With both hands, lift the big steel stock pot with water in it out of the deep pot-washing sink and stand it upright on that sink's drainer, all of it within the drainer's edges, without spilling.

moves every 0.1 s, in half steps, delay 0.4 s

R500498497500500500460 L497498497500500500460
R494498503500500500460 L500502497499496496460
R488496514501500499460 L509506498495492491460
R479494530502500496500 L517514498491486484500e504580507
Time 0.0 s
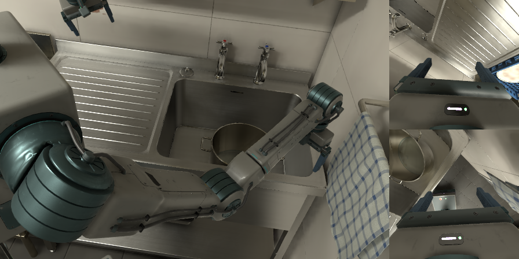C544 R595686417500600500561500421110e528665366 L432639508517590540410530470110e333591497

R471492548505500493460 L523518498487482480460e510610507
R472488567506498489460 L527522497484478477460e518636508
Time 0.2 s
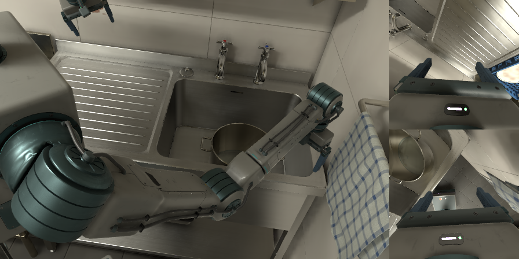C544 R595686417500600500561500420110e528665366 L432639508517590540410530470110e333591497

R477486584508496488478 L528524498483476475460
R493482593509494483500 L533526497481474477481
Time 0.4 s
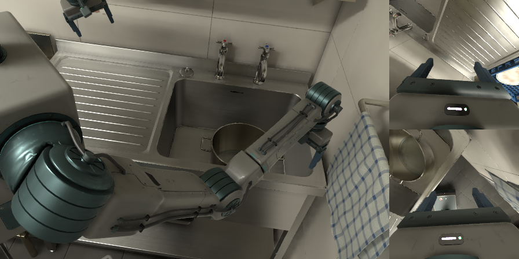C544 R594686419500600500561500420079e527665366 L433640508518590539411532467091e333593497

R507480597511490482500 L537526499481472479500
R517478596514488479500 L541528497480472481500
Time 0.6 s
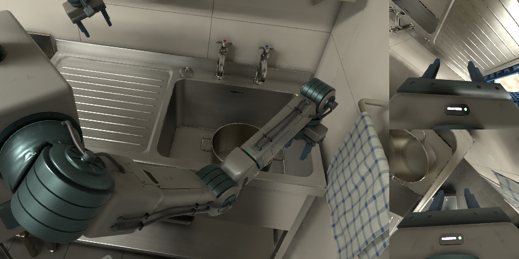C544 R591685423503600501561499421040e525664369 L436642508522590536416536461058e334601498

R523476599514486479500 L544530498480472481500
R526478596514486479500 L544532498478470482500
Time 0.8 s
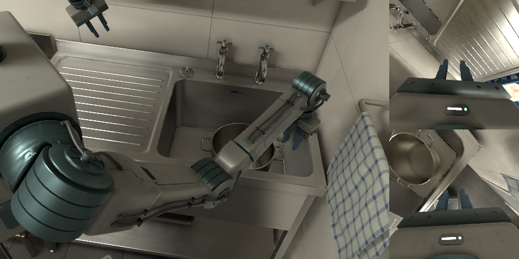C544 R589684431507600503562499421028e522664373 L438644508526591533422540453028e335610498

R526478596515486478500 L544532498479470484500
R525482589514488479500 L545530499479470484500
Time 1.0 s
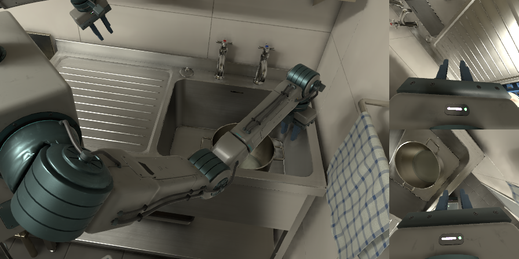C544 R590683439512599507564497423028e521661378 L441647508529591530428541444028e339622498

R524488579512488481500 L548530499478470485500
R520498560509490483500 L551530499477468486500
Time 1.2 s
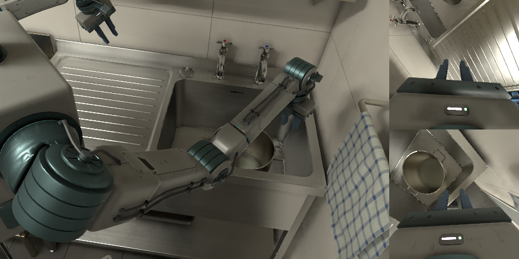C544 R593681450519598512567496426028e520655383 L446651509532591526438541433028e347639496

R517506542508494488500 L554530499478468488500
R510510523 L555530498476466489500
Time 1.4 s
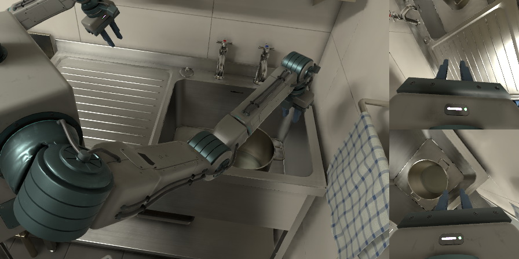C544 R595679458524596517570495429028e520651387 L450653509534591523446539426028e353648495

R505504509504498496500 L555530498478466491500
L552530498476466492500
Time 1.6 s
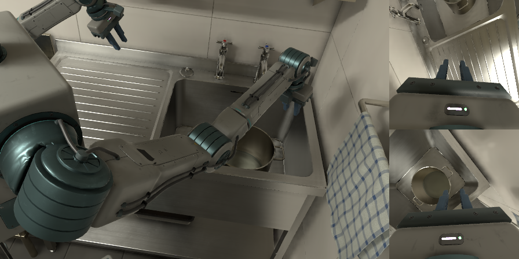C544 R597679464528594520572493431028e521648389 L454656509536591520455536418028e360656492

L552528498478466493500
L552528498476466495500
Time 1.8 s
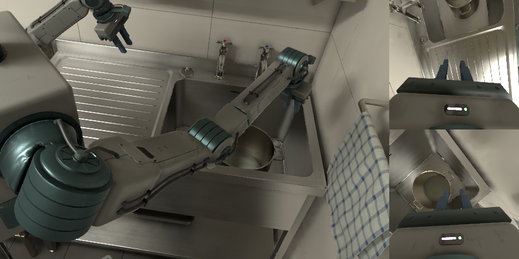C544 R598680467531593522572492432028e521646390 L459659509538591517464532412028e367664489

L554528499478466496500
L555528501478466496500
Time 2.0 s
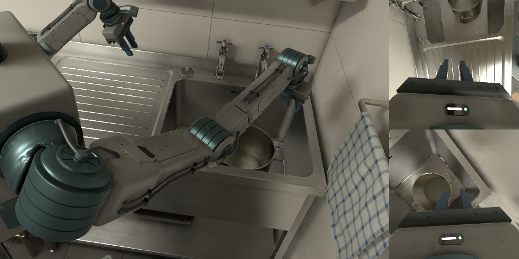C544 R599680468531592522573492432028e521646390 L463661509538591515472527408028e371667488

L555528498477466499500
L555528498477466499500
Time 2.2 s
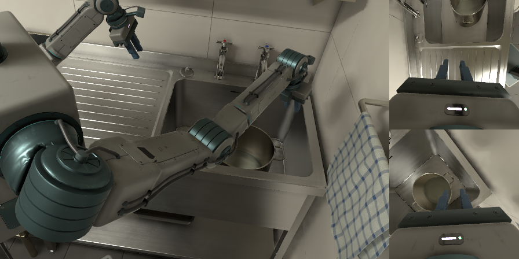C544 R599680468531592523573492432028e521647390 L467664510538591513482521404028e378672485

L555528495477466499500
L555526495479466501500
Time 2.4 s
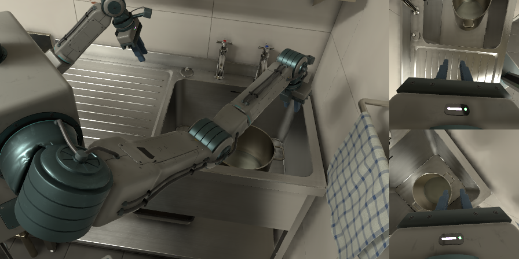C544 R598680468531592523573492432028e521647390 L473668510538592510494513401028e389677480

L555526495477466502500
L557526494477466505500
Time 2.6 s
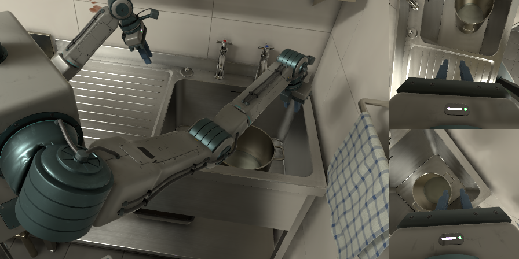C544 R599680468531592523573492432028e521647390 L478670510538592507505506400028e396679478

L557526494477466505500
L557526491479466506500
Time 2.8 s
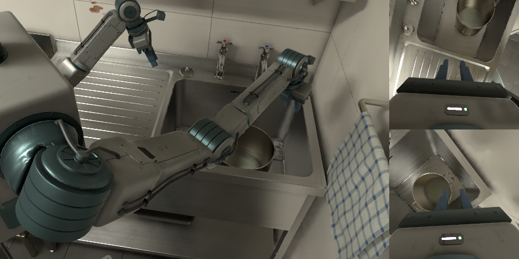C544 R599680468531592523573492432028e521647390 L483673510537593504515499401028e402681475

L557524491479464506500
L557524491480464508500
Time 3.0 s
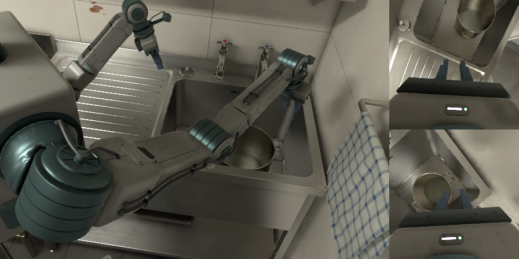C544 R599680468531592523573492432028e521647390 L488675510536593502525492403028e408682472

L557522491478464509500
L558524490480466510500
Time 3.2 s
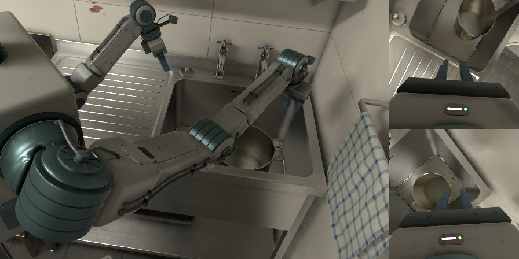C544 R599680468531592523573492432028e521647390 L493678509534594499534486407028e415682470

L558522490480466510500
L557524488481466512500
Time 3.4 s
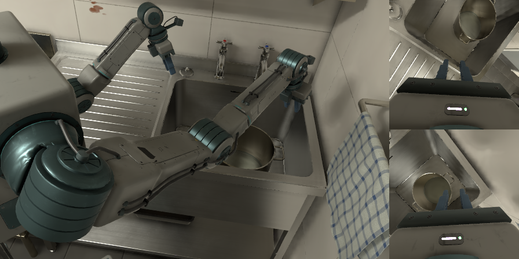C544 R599680468531592523573492432028e521647390 L498680509532595496545481413028e420681468

L554522488481466515500
L551522488481468515500
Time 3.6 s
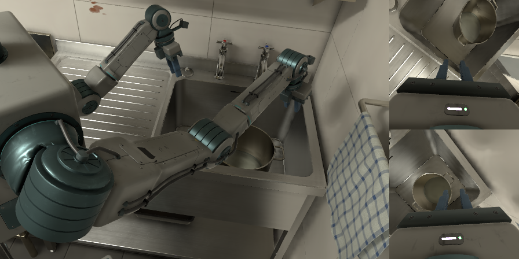C544 R599680468531592523573492432028e521647390 L502683508530595493554477419028e426680466

L550520487482468516500
L549520488482468516500
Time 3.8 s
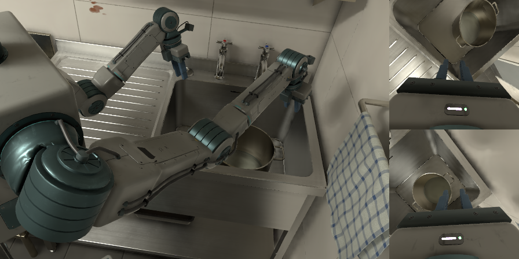C544 R599680468531592523573492432028e521647390 L506684508528596491561475424028e429680465

L546518488482468519500
L542518486484468521500
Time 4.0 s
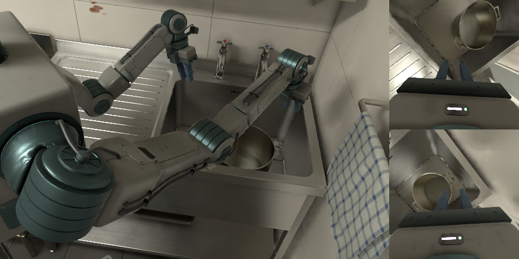C544 R599680468531592523573492432028e521647390 L512687507524596487571474434028e437677464

L539516483482470522500
L535514482483470523500
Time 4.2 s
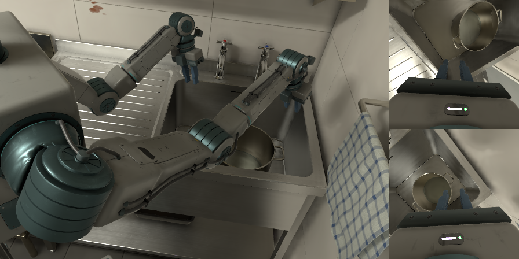C544 R599680468531592523573492432028e521647390 L516689506520597484578474443028e441674463

L532512482485470525500
L529510479485470525500
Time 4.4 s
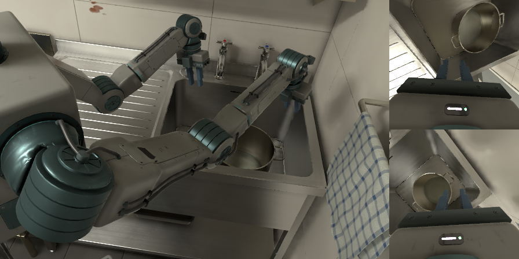C544 R599680468531592523573492432028e520647390 L520691505516597481584476452028e446671463

L525510477486472526500
L521508475488474525500
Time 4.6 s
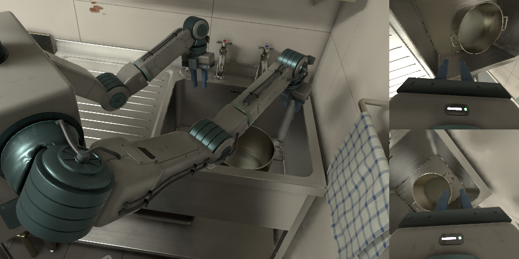C544 R599680468531592523573492432028e520647390 L523693504512597478589479459028e448670463

L515508475489476524500
L511508476492480521500
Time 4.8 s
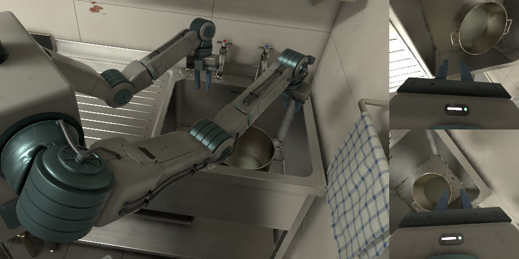C544 R599680468531592523573492432028e520647390 L526694503507596474593484468028e452666463

L505510479494486517500
L502506485495492510500
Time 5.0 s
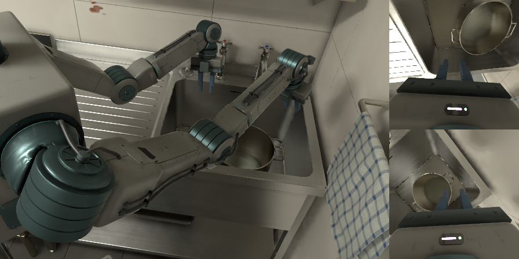C544 R599680468531592523573492432028e520647390 L528695501501595469597492478028e457661463

L499504490498496504500
hold
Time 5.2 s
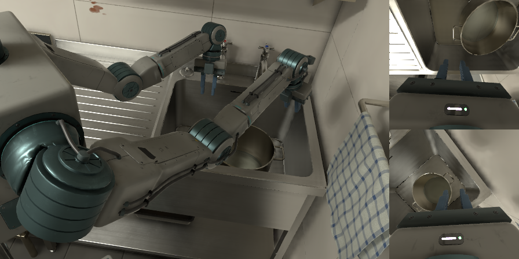C544 R599680468531592523573492432028e520647390 L530696499496594466599498485028e460658463

hold
hold
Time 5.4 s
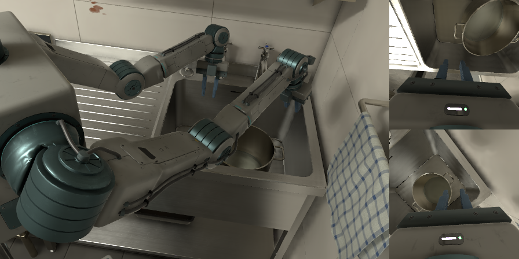C544 R599680468531592523573492432028e520647390 L530697498494594465599502487028e460657463

hold
hold
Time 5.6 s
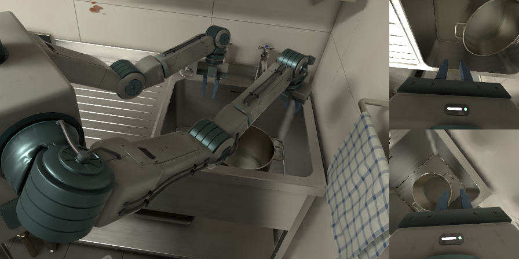C544 R599680468531592523573492432028e520647390 L530698497493593465599503489028e461657463

R499496496 L499496496
R499494496 L497494494
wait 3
R497496497
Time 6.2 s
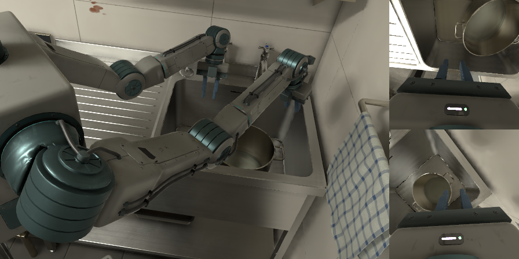C544 R599680468531592523573492432028e520647389 L530698497494593465599502489028e461657462

hold
hold
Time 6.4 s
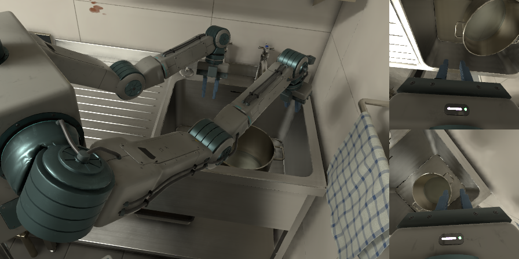C544 R599680468531592523573492432028e521647389 L530697497494593465599502489028e461657462

R497502497e507496502 L499502499e504496504
R497514497e507506502 L499512499e504506504
R497528497e507522502 L499526499e504522504
R499542496e507534502 L499542499e504536504
R500554497e506542500 L499554499e504544504
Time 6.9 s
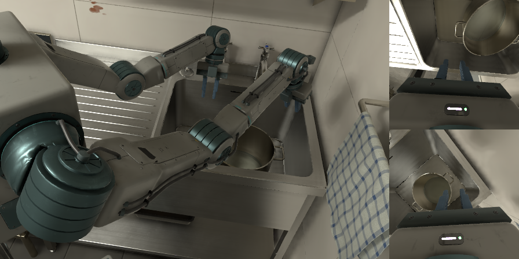C544 R599680468531592523573492432028e520647389 L530697497494593465599502489028e461657462

R500560497e506546500 L499562499e503546503
R497558497e506546500 L497558497e503546503
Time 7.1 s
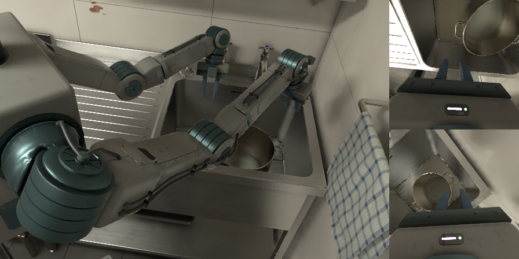C544 R599681468531592523573492432028e520649389 L530699497494593465599502488028e461659462

R497548497e504544502 L497550497e504544504
R497544497e506542503 L497544497e504544504
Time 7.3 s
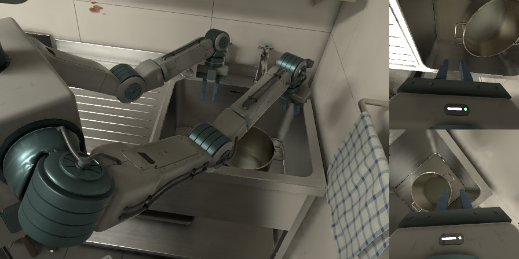C544 R599685467531592523573492432028e521653389 L530703497494593465599502488028e461664462

R497546497e506542503 L497546497e504544504
R497550497e506542500 L497550497e504544504
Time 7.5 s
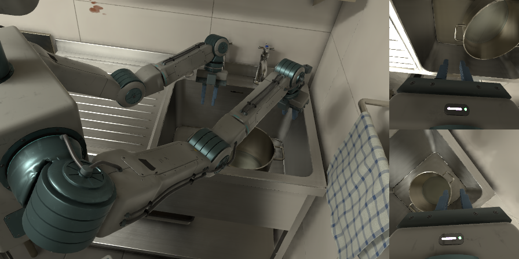C544 R599691468531592523573492432028e520658389 L530709497494593465599502488028e461668462

R497550497e506542500 L499548499e504542504
R497546497e507540502 L499546499e504542504
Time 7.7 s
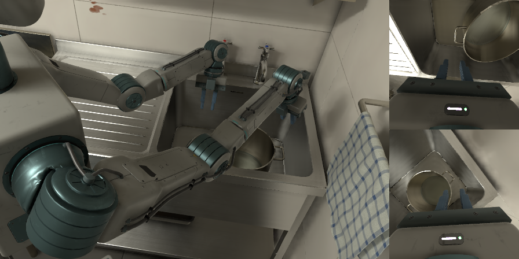C544 R599696467531592523573492432028e520663389 L530713497494593465599502488028e461673462

R497542497e507540502 L499542499e504542504
R497544497e507540502 L497544497e504542504
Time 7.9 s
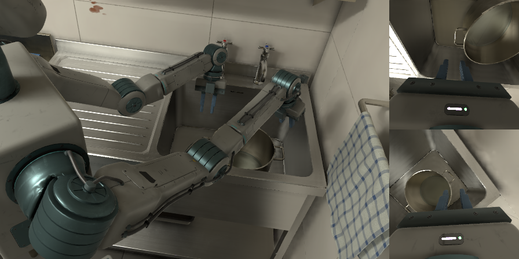C544 R599700467531592523573492432028e520667389 L530717497494593465599502488028e461677462

R497542497e507540502 L497542497e504542504
R499548499e507540502 L497548497e504542504
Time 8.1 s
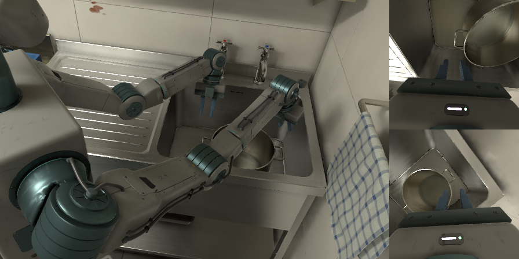C544 R599704467531592523573492432028e520671389 L530722497494593465599502488028e461681462

R500546497e507540502 L499546499e504542504
R500546497e507542502 L499548499e504542504
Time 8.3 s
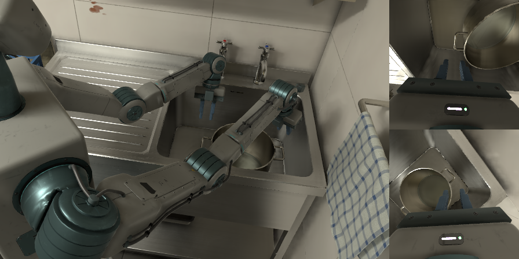C544 R599708467531592523573492432028e520675389 L530726497494593465599502489028e461685462

R499546496e506542500 L499546499e504542504
R497544497e504542502 L499544496e504542504
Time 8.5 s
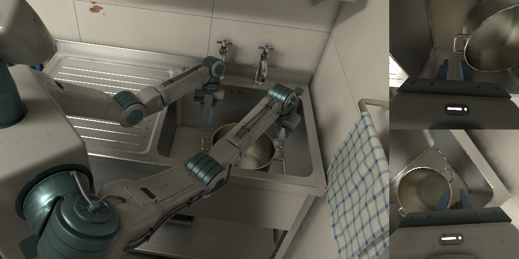C544 R599711467531592523573492432028e520677389 L530729497494593465599502488028e461687462

R497542497e506540503 L499540496e504542504
R497534497e506538503 L499532496e506542503
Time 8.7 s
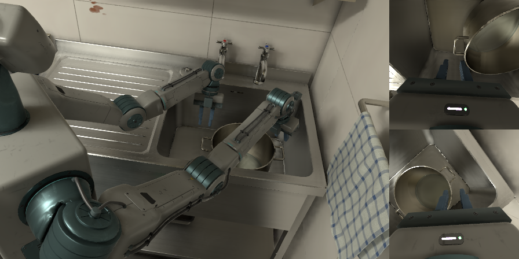C544 R599717467531592523573492432028e520684389 L530734497494593465599502488028e461694462

R499520499e506524503 L499522499e504528504
R499508499
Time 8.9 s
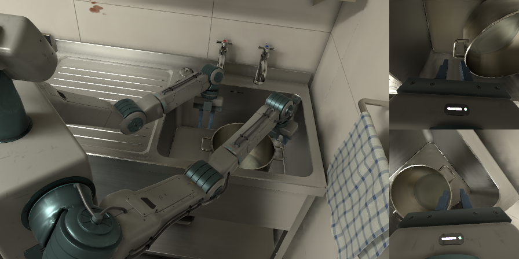C544 R599721467531592523573492432028e520688389 L530739497494593465599502488028e461698462

hold
hold
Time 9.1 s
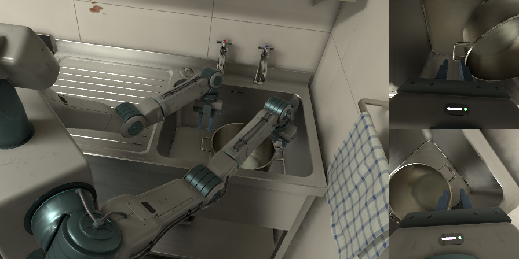C544 R599725467531592523573492432028e520692389 L530742497494593465599502489028e461702462

L496510493
L495526488500498500500
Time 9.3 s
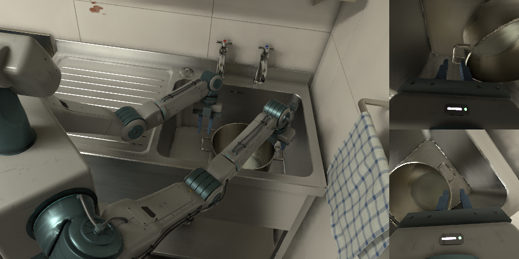C544 R599727467531592523573492432028e521694389 L530744497494593465599502489028e461704462

L494544481
L494556479
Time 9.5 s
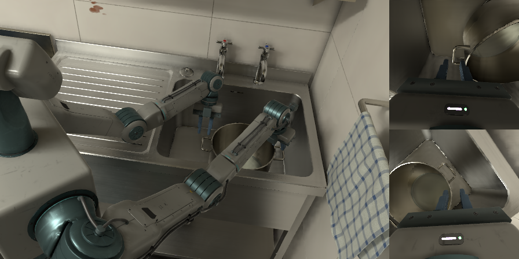C544 R599727468531592523573492432028e521694389 L530744497494593465599502489028e461704462

L494560476
L494558476
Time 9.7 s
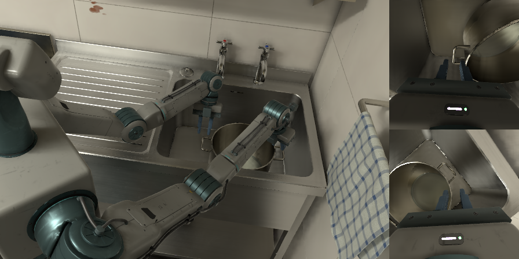C544 R599727467531592523573492432028e521694389 L530745497494593465599502489028e461704462

L494548479
L496534484
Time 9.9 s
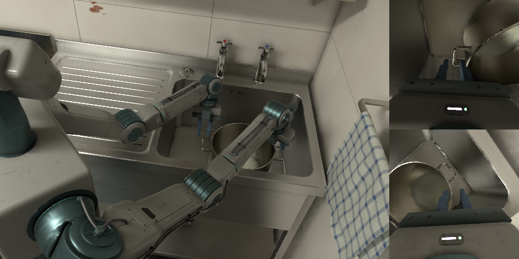C544 R599727468531592523573492432028e521694389 L530748496494593465599502489028e460706461

L496520490
hold
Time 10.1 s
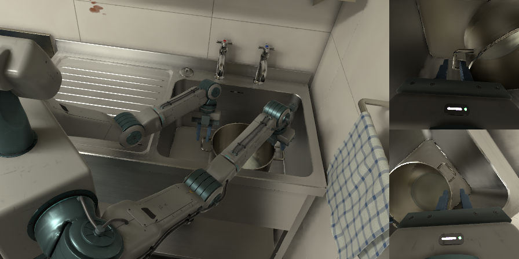C544 R599727468531592523573492432028e521694389 L529755493494593465599503489028e459709459

hold
L499496499500500500472
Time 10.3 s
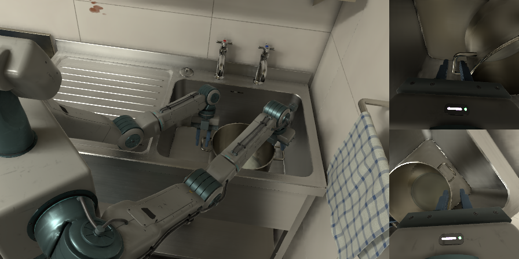C544 R599727467531592523573492432028e521694389 L529759491494593465599503489028e458711458

hold
hold
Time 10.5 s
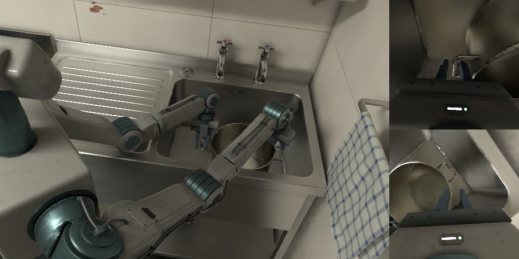C544 R599727467531592523573492432028e521694389 L529761491494593465599502489028e458711457

hold
hold
